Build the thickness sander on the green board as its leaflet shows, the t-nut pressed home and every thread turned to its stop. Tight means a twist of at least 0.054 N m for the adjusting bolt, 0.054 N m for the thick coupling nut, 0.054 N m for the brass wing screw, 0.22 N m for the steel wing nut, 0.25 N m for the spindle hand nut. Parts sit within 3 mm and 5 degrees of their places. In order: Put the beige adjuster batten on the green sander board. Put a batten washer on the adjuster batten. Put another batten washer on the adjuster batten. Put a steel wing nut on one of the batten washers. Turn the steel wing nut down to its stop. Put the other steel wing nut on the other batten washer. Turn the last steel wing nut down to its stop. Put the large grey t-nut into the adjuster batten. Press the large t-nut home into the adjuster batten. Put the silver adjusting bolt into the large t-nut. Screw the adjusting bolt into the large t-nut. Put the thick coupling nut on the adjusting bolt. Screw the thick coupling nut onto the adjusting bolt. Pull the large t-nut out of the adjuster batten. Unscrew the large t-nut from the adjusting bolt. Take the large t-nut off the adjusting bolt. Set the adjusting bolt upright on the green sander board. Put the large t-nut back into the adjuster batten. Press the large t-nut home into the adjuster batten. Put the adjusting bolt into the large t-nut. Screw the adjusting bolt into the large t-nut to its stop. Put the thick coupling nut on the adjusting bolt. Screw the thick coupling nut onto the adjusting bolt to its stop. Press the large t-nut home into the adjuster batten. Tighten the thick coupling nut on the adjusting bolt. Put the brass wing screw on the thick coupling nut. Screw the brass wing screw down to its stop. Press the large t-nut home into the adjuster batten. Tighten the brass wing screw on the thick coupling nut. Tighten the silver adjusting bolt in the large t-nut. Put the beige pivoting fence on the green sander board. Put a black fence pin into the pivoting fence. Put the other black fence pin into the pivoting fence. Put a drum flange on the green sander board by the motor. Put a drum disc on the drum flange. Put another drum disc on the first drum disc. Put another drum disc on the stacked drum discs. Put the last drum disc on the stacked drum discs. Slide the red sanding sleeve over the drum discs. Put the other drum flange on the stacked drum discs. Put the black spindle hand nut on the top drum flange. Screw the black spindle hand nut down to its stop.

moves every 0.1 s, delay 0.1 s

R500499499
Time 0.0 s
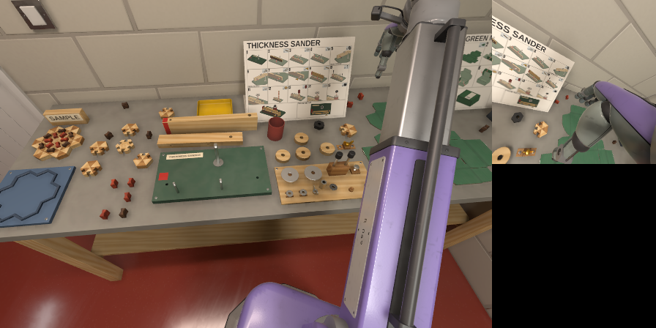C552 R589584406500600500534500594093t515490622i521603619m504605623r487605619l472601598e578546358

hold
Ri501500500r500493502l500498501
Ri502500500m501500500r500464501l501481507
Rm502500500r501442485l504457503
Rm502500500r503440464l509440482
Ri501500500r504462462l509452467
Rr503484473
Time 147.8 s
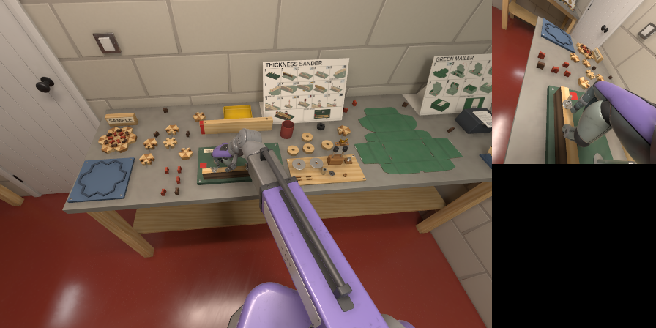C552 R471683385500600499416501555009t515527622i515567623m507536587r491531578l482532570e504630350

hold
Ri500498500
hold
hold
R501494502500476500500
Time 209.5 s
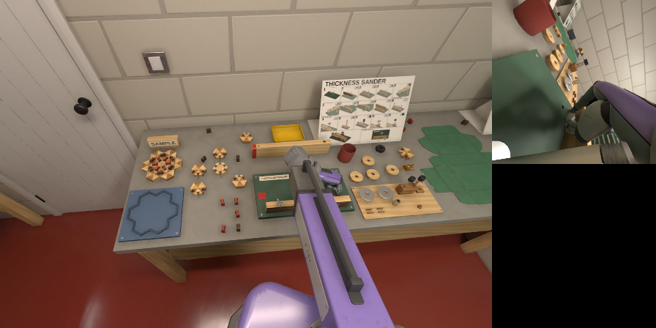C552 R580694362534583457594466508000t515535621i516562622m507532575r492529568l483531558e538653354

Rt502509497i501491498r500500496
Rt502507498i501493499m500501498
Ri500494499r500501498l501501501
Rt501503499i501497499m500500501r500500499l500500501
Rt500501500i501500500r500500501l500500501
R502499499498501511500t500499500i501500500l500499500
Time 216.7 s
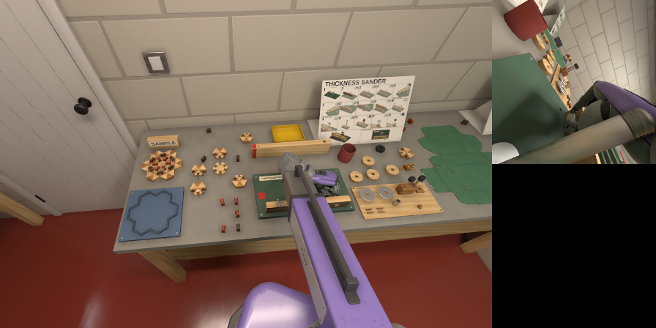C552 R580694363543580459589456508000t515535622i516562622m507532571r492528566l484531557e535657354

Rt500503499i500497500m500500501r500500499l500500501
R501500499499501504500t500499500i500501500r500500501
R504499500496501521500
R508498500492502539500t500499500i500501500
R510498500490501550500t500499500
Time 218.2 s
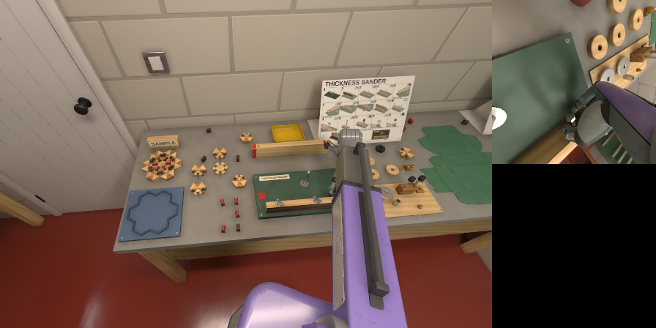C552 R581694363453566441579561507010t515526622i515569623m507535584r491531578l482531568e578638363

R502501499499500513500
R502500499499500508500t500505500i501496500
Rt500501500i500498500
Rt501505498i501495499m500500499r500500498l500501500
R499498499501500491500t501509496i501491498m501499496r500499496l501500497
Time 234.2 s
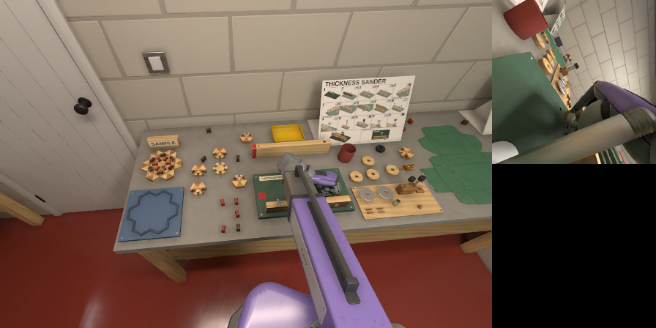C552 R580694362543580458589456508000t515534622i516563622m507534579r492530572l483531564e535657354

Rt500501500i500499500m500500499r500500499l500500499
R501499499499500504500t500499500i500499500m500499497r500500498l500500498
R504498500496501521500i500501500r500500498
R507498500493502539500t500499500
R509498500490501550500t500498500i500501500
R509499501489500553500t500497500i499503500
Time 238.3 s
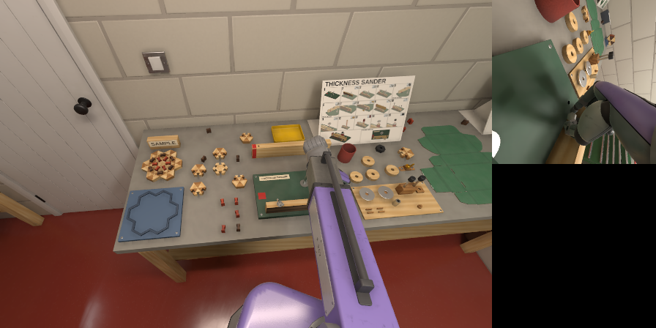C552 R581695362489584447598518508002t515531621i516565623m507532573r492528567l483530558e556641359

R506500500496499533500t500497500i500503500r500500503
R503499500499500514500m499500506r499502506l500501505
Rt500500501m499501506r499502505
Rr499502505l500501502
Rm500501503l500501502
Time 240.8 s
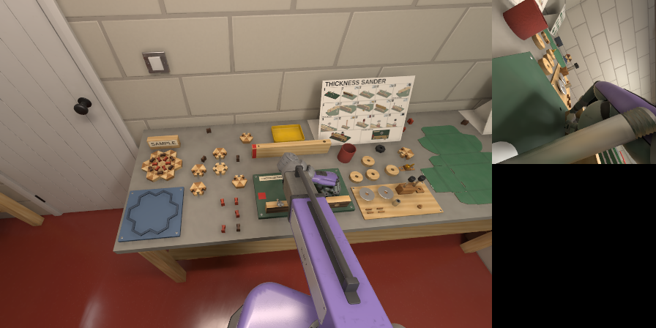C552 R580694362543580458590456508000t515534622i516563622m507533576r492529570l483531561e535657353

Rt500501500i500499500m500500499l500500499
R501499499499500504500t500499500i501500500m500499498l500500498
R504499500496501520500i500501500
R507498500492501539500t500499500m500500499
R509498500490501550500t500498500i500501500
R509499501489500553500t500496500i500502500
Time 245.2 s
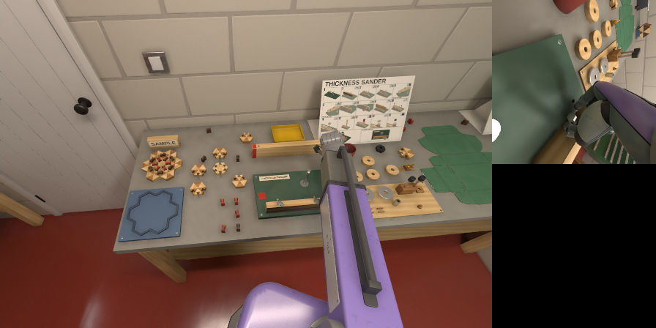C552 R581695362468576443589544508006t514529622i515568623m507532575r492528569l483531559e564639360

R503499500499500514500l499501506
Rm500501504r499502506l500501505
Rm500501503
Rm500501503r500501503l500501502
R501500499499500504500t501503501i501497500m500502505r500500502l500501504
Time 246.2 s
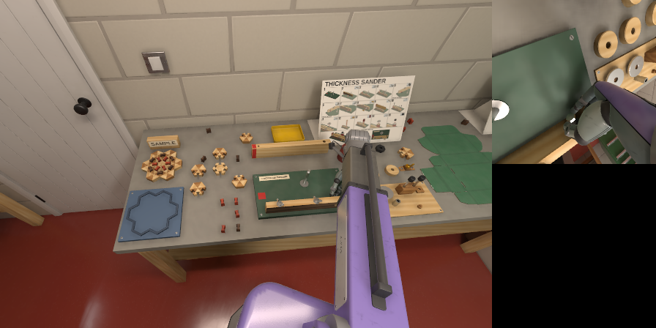C552 R581694362445558441569572506003t515531622i516564622m507536587r491531579l482533570e584639363

R499498499501500490500t501511496i501489498m500498496l501499496
R497497499502500474500i502488497m500498496r500499496l502499496
R494496498504500461500t501514496i502487497m500498496r500499496l502499496
R493496498507501456500m500498496r500499496l501500496
R493497498509501455500m500499496r500499496l501499496
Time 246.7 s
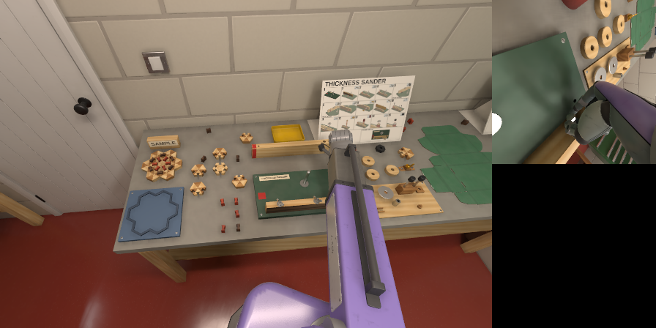C552 R581694362470576443591541508000t515535621i516562622m507534581r491530574l483531565e570638361

R493498498510500455500t502511496i502488497m500499496r500499496l501499496
R493500497510499455500t502508498i501492498m500499496r500499496l501500496
R493501498509499455500t502505499i501494499m500499496r500499496l500500498
R494501499507499464500t501504499i500496499m500500497l500501500
R497501499504499481500t500503499i500497499m500501500r500501498l500500503
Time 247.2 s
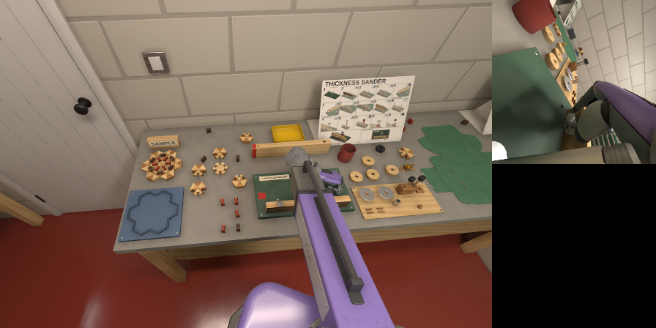C552 R580694362534583456594466508000t515534622i516562622m507532575r492528569l484530559e540651354

Rt500502499i500497499m500501503r500501500l500501504
Rm500501504r500501502l500501505
Rt501505499i501494499
Rm500500501r500500499l500500501
Rt500501500i500498500m500500499r500500498l500500499
R501500499499500503500t500499500i500501500l500500498
R504499500496501520500
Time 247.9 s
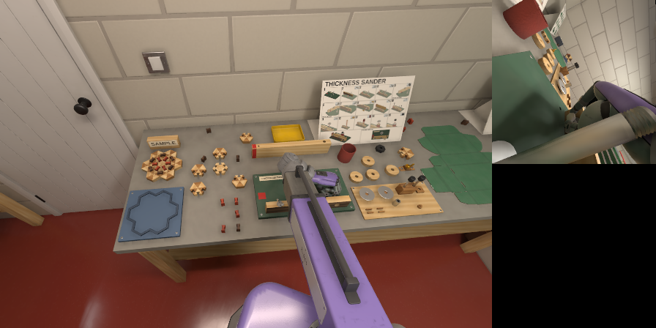C552 R580694362542580458590457508000t515534622i516563622m507533578r492530570l483531562e535656353

R507498500493501539500t500498500i500501500
R509498500490501550500t500498500
R509499501489500553500t500496500i499502500
R509500502490499554500t500495500i499505501m500500503r500500502l500500503
R508500501493499550500t500495500m500501503r500500504l500500504
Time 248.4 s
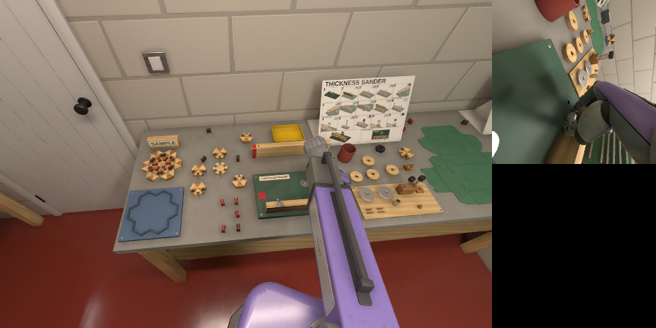C552 R581695362489584447598518508003t515531622i515565623m507533577r492530570l483531561e557641358

R505500500496499532500i500502500m500502505r500501506l500501504
R503499500498500514500m500502504r500501503l500500502
Rr499501504l500501506
Rm500501503
Rr500501502l500501502
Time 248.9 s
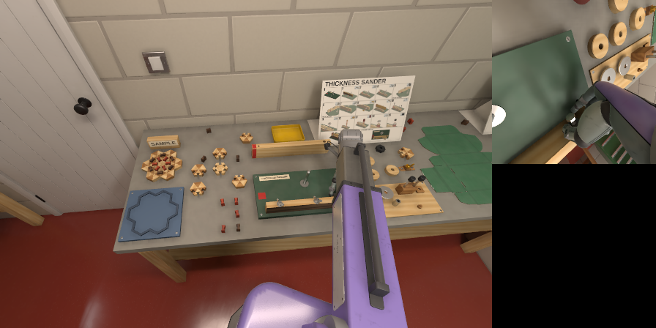C552 R581694362453565441578562507010t515526622i515568623m507536583r492530575l482532566e578638363

R500500499500500504500t500504500i500499500m500501503l500501502
R501501499499500511500t500505500i500497500l500500502
R502501499499500513500t500505500l500500502
Rt500504500i500497500
R501499499t500503500i500496499
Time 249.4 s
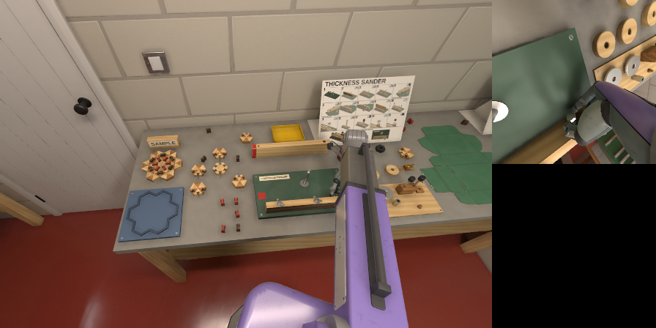C552 R581695362446559440571571506006t515531622i515566623m507537586r492532578l482532570e583639363

Rt500502499
R500498499501500490500t501507498i501493499m500499498r500499497l501500498
R497497499502500474500t502511496i502488498m500498496r500499496l501499496
R494496498505500461500t502513495i502488497m500498496r500499496l502499496
R493496498507501456500t502514496i502487497m500498496r500499496l502499496
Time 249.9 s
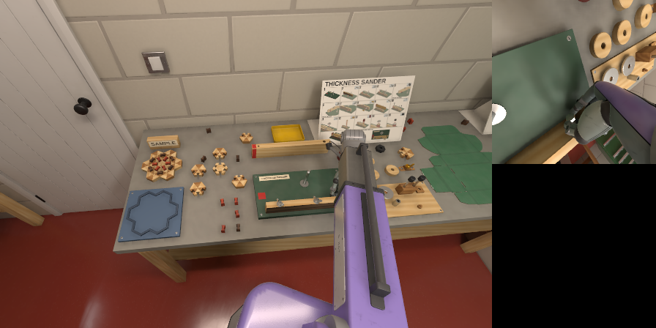C552 R581694362454566441579561506000t515534621i516562622m507536585r492531576l482532568e577638363

R493497498509501455500m500498496r500499496l501500496
R493499498510500455500m500499496r500499496l501499496
R493500497510499455500t501511496i501489497m500499496r500499496l501499496
R493501498509499455500t501508497i501492498m500499496r500499496l501500496
R495502498507499464500t501506498i501495499m500499496r500499496l500500498
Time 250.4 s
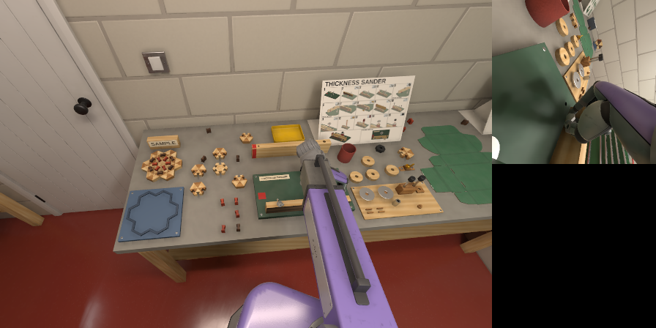C552 R580694362515587453599488509000t515535622i516561622m507533578r492529571l484530561e545646355

R497501499504499480500t501505499i500496499m500500497l500501500
Rt501503499i500497499m500501500r500501499l500501503
Rm500501503r500501501l500501504
Rt501503499m500501504r499501502l500500505
Ri500497499m500500502l500500502
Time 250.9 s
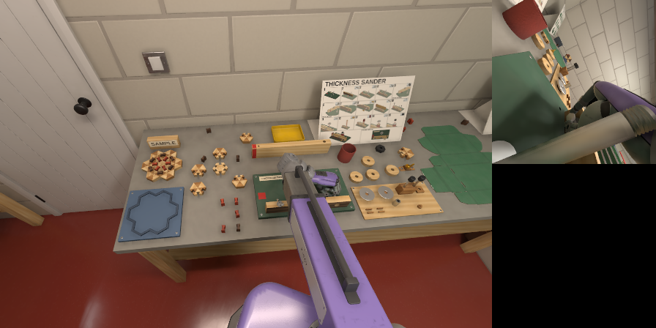C552 R580694362543580458589456508000t515534622i516562622m507533577r492530570l483531561e535657353

R501500499t500501500i500499500m500500499r500500499l500500499
R501500499499500504500t500499500i500501500m500500497
R504499499496501521500l501500498
R507498500493501539500t500499500
R509498501490501550500t500498500i500501500
R509499501489500553500t500496500i500502500
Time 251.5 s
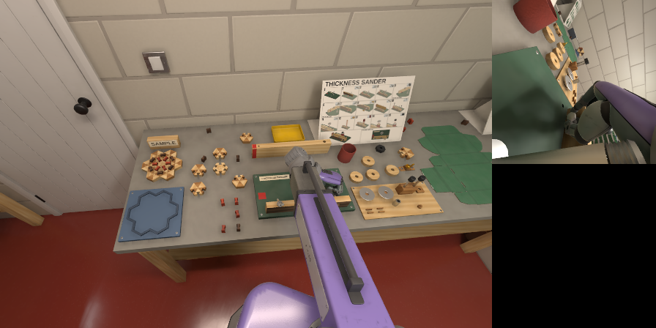C552 R581695361521586454598481509001t515533622i515565623m507534575r492530570l483531560e543648355

R509500501490499554500t500493500i499505500m500500504r500500502l500500502
R508500501492499551500t500495500i499504500m500500506r500501503
R506500501496499533500i500502500m500502505r499502504l500499505
Rm500502505r499501503l499501507
Rr499501503
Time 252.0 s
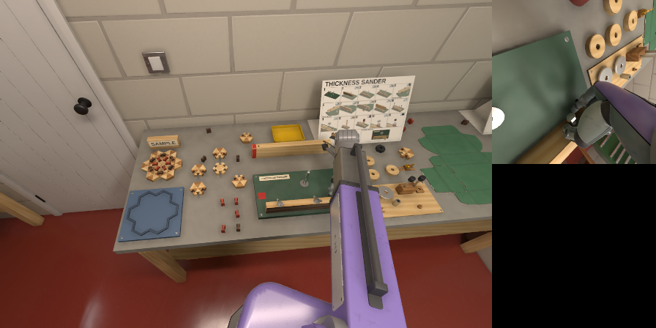C552 R581694362455567441580560507010t514526622i515569623m507534581r492531572l483531563e576638362

R500499499500501500500m499501503r500500502
R500499499m499501504r500500502l500501502
Rm500501502l500501502
R501500499499500504500t501503500i500498500m500500502r500500501l500501503
R502501499499500511500t501505500i500497500m500500501r500500501
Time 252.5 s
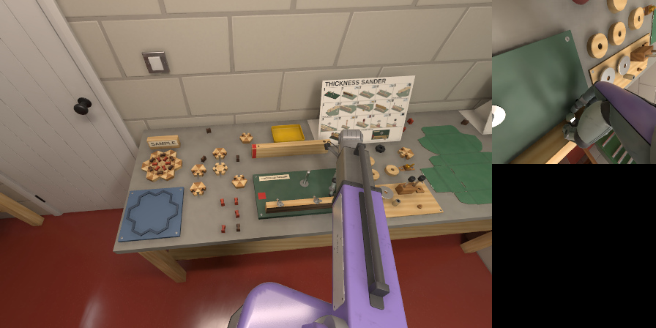C552 R581694362453566442578562507011t514526622i515569623m506536586r491531577l482532569e578638362

R502501499499500513500i500496500
R502500499499500508500t500504500i500496499
Rt500501500i500498500
R500499499t500503499i501496499m500500499r500500498l501500500
R499498499501500491500t500508497i501492498m500498496r500499496l501499497
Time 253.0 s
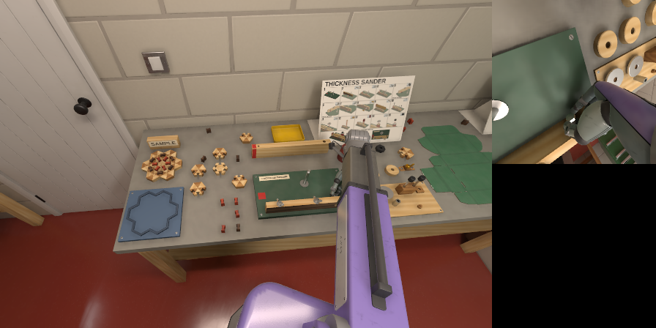C552 R581694362445558440570572506003t515531622i516564622m506536587r491531578l482532570e584639364

R497497499503500475500t501512496i502487497l502499496
R495496498505500461500i501489498m500498496r500499496
R493496498507501455500m500498496r500499496l502500496
R493497498509501455500i502489497m501498496r500499496l501499496
R493499497510500455500t502512496i502487496m501499496r500499496l501499496
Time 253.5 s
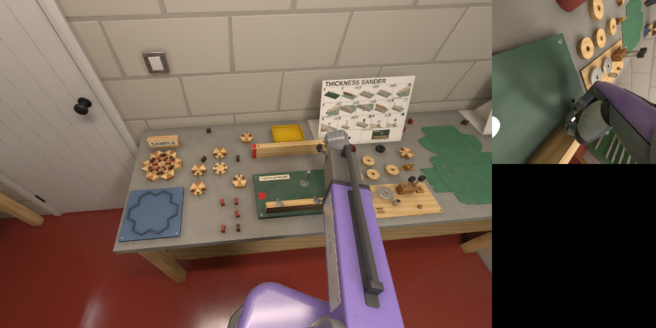C552 R581694362476579444594534508000t515534621i516561622m506534582r492530574l483531566e564638360

R493500497510499455500m500499496r500499496l501499496
R493501498509499455500m500499496r500499496l501500496
R494501499507499464500i502487497m500499496r500499496
R497501499504499480500m500499496r500499496
Rm500500496r500500496l500501498
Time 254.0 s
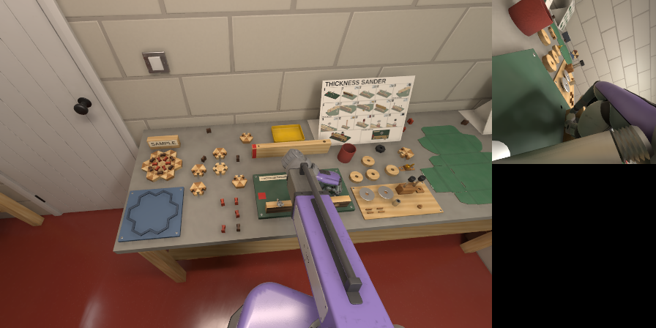C552 R580694362538582457592462508000t515535621i516562622m507532575r492529568l484530559e537654353

hold
Rt502509497i501489497m500501498r500500497
Rt502506498i501493498r500500498
Rt500502500i500497500m500500501r500499500
R501500499499500504500t500499500i500499500r500500501
R504499500496501521500i500499500
R507498500492501539500t500499500i500499500
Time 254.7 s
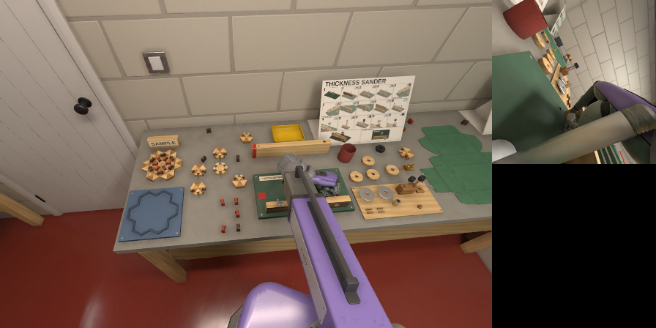C552 R580694362542581458590457508000t515534621i516563622m507532572r492528566l483531557e535656353

R509498500490501551500t500499500i501500500
R509499501489500553500t500497500i500502500
R509500501490499553500t500493500i499506501m500501503r500500503l500499504
R508501501492499550500t500492500i499506500m500502507r500501505l499500504
R506500501496500533500t500495500i499503500m500501505r500501505l499500509
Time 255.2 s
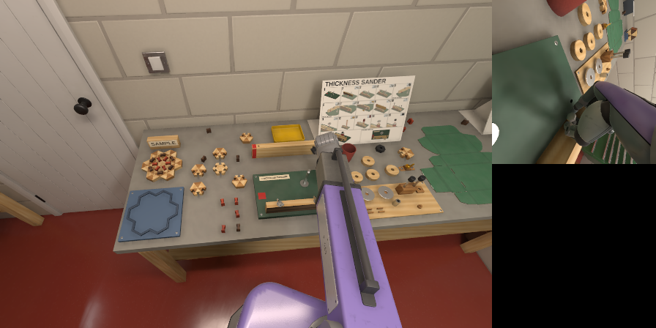C552 R581695362475579444593536508004t515530621i516566623m507532573r492528567l483531558e564639360

R503499500499500514500t500499501m500500507l500500505
Ri500499500m499501506r499502506l500502507
hold
Rm500501503
R500500500499500504500t500504500i500497500m500502504r500501502l500500504
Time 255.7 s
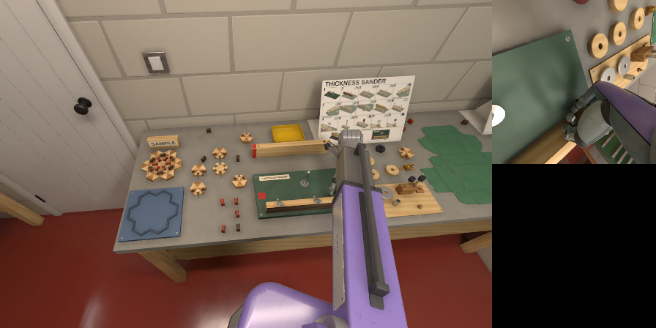C552 R581694362453566441578562507010t515526622i515569623m506534583r491531576l482532567e578638362

R501501500499501511500t501506500i501494499m500502503r500500501l500500503
R502501500499501513500i501494499
R502500499t500505500
Ri500501500
Rt500503499i500503501m500500499r500500499
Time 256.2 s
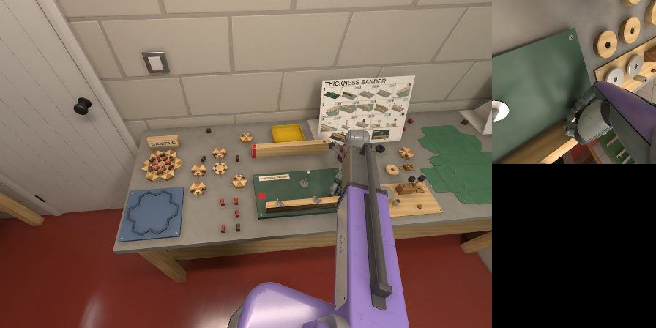C552 R581695362445558441570572506003t515532622i516563622m506536587r491531579l482532570e584639363

R499498499501500490500t501507497i501497499m500499497r500499496l501500498
R497497499502500474500t501511495i501491498m500498496l501499496
R495496498504500461500t501511496i501490498m500498496r500499496l502499496
R494497498507501457500m500498496r500499496l502499496
R494497498509501455500t502510496m500498496r500499496l501499496
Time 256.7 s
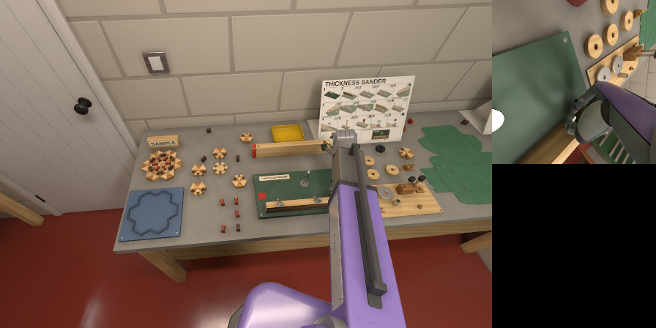C552 R581694362464573442587548507000t515535621i516563622m506535583r491531575l483531567e570638362

R493498498510500455500t502511496i501491498m500499496r500499496l501499496
R493500498509499455500t502512496i501490498m500499496r500499496l501499496
R493501498508499455500m501499496r500499496l501500497
R495501498506499465500t502513496i502488497m501499496r500499496l500500498
R498501499503499481500i502489497m500499496r500499496l500500498
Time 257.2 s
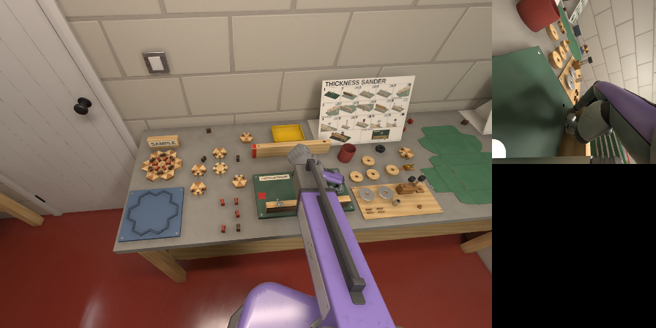C552 R580694362529585455596471508000t515535621i516562622m507533577r492529570l484530560e540651354

R500500499t501511497i501490498m500499496r500500496l500501498
R501499499500500500500t501512496m500500497r500500496
R501499499t502513496i502488497m500500497
Rt501510497i501491498m500500499
Rt500503499i500497500m500500501r500500501
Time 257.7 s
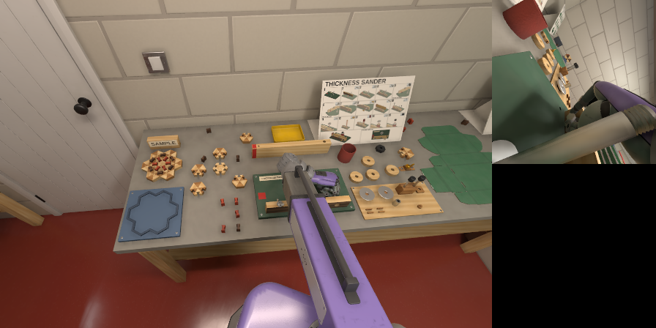C552 R580694362543580458589456508000t515536622i516563622m507532571r492528566l483531557e535657353

R501499499499500504500t500500499i500501500
R504499499496501521500t500499500i500501500
R507498500493502539500i500501500
R509498500490501550500t500499500i500501500
R509499501490500553500t500497499i499503500
